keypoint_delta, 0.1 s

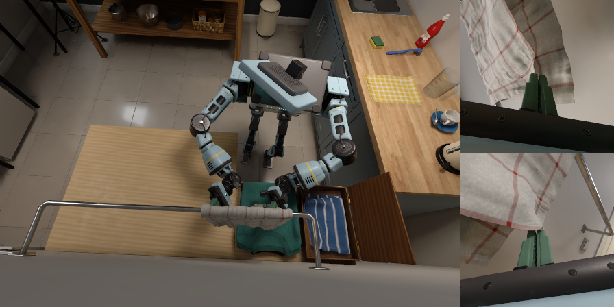R -55 863 143, -46 -49 -74, -45 -59 67, 2. L 195 882 134, -47 -48 -74, 48 57 -67, 2. Base. Camera 1131, 3 91 42, 100 -4 0

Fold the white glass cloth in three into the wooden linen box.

R502496511495502502499507496 L502494510494501503499506497 B500500500
